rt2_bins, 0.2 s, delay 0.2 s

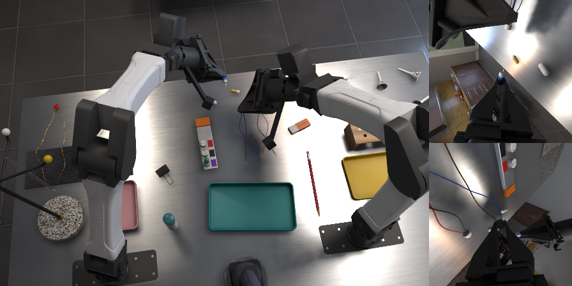R 402 -61 925, 41 61 -67, -2 74 67, 16. L 497 -16 947, 29 -70 -65, -2 67 -74, 11. Camera -23 73 1751, 38 -5 -92, -14 -99 0

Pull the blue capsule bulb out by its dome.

0 134 131 121 104 124 129 212 119 150 138 128 126 129 227
